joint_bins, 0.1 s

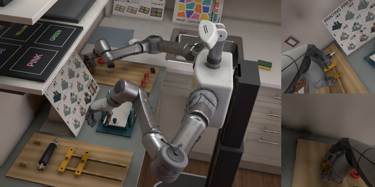R joints 57 49 -54 94 36 -93 87, 751 -305 33, 0 0 -100, 79 -61 0, 43, tips 14 21 134, 25 80 136, 7 81 135, -11 81 132. L joints 37 92 -16 144 75 -81 65, 498 339 213, 0 0 -100, -100 0 0, 34, tips 14 -25 134, 25 -76 136, 7 -75 135, -11 -76 132. Torso joints 728. Base. Camera 166 1439 1235, 12 -79 -60, -98 -19 6

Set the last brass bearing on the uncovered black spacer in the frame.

127 128 128 128 127 129 128 106 128 128 128 128 128 128 128 128 128 128 128 128 128 128 128 128 128 128 128 84 128 128 128 128 128 128 128 128 128 128 128 128 128 128 128 128
